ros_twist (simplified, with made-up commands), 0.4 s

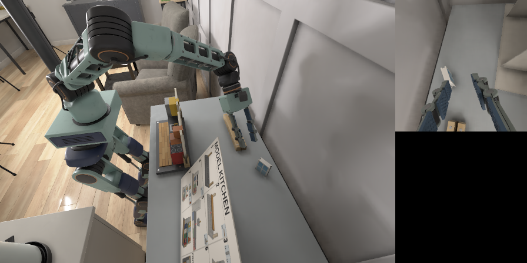R 636 -202 181, 23 -55 -80, -92 -40 1, 43. Base. Camera 429 -610 698, 4 68 -73, 99 -12 -5

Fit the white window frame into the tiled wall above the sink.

twist: {linear: {x: 0.128, y: -0.057, z: -0.123}, angular: {x: -0.03, y: -0.03, z: 0.34}}
gripper: {position: 0.043}
cmd_vel: {linear: {x: 0.000, y: 0.000}, angular: {z: 0.000}}
